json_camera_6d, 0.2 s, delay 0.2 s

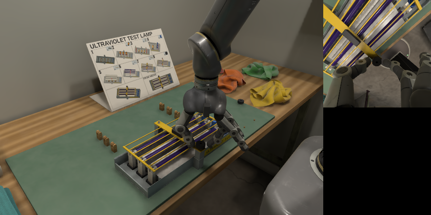R 115 97 736, 1 87 50, 100 2 -6, 33, tips 0 -29 176, 30 116 164, 0 27 178, -30 116 164. Base. Camera 565, 1 -86 -50
{"arm": {"position": [0.115, 0.097, 0.736], "rotation": [0.063, -0.497, 0.865, 0.998, 0.020, -0.061], "gripper": 0.033, "thumb": [0.000, -0.029, 0.176], "index": [0.030, 0.116, 0.164], "middle": [0.000, 0.027, 0.178], "ring": [-0.030, 0.116, 0.164]}, "base": [0.000, 0.000, 0.000]}

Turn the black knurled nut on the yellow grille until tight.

{"arm": {"position": [0.115, 0.096, 0.737], "rotation": [-0.680, -0.372, 0.631, 0.733, -0.357, 0.579], "gripper": 0.033, "thumb": [0.000, -0.029, 0.176], "index": [0.030, 0.126, 0.156], "middle": [0.000, 0.027, 0.178], "ring": [-0.030, 0.124, 0.157]}, "base": [0.000, 0.000, 0.000]}
